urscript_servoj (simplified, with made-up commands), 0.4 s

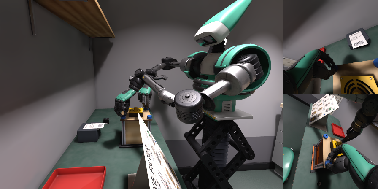R joints 102 64 -109 128 86 -44 3, 376 -100 189, -1 -1 -100, 48 88 -1, 8, tips 15 35 124, 23 58 125, 7 58 125, -10 41 66, -21 39 60. L joints 62 20 -64 98 25 -104 80, 519 41 190, 0 -1 -100, -92 -39 0, 8, tips 15 -35 124, 24 -58 125, 6 -58 125, -10 -40 66, -21 -39 59. Torso joints 362. Base. Camera 473 798 450, -7 -98 -21, -100 7 0
right: servoj([1.7836, 1.1172, -1.9021, 2.2326, 1.5051, -0.7612, 0.0479])
right: rq_move(234)
right: set_thumb([0.015, 0.035, 0.124])
right: set_index([0.023, 0.058, 0.125])
right: set_middle([0.007, 0.058, 0.125])
right: set_ring([-0.010, 0.041, 0.066])
right: set_little([-0.021, 0.039, 0.060])
left: servoj([1.0849, 0.3505, -1.1083, 1.7104, 0.4440, -1.8113, 1.3902])
left: rq_move(233)
left: set_thumb([0.015, -0.035, 0.124])
left: set_index([0.024, -0.058, 0.125])
left: set_middle([0.006, -0.058, 0.125])
left: set_ring([-0.010, -0.040, 0.066])
left: set_little([-0.021, -0.039, 0.059])
set_torso([0.362])
set_base([0.000, 0.000, 0.0000])

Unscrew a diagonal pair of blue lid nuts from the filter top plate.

right: servoj([1.6521, 1.0412, -1.8158, 2.0418, 1.8937, -0.8537, -0.6675])
right: rq_move(233)
right: set_thumb([0.014, 0.035, 0.125])
right: set_index([0.024, 0.058, 0.125])
right: set_middle([0.006, 0.059, 0.125])
right: set_ring([-0.010, 0.041, 0.065])
right: set_little([-0.021, 0.039, 0.059])
left: servoj([1.0732, 0.4816, -1.0872, 1.7893, 0.5879, -1.5455, 1.0404])
left: rq_move(235)
left: set_thumb([0.016, -0.036, 0.124])
left: set_index([0.024, -0.058, 0.126])
left: set_middle([0.006, -0.059, 0.125])
left: set_ring([-0.010, -0.041, 0.066])
left: set_little([-0.021, -0.040, 0.059])
set_torso([0.366])
set_base([0.000, 0.000, -0.0004])
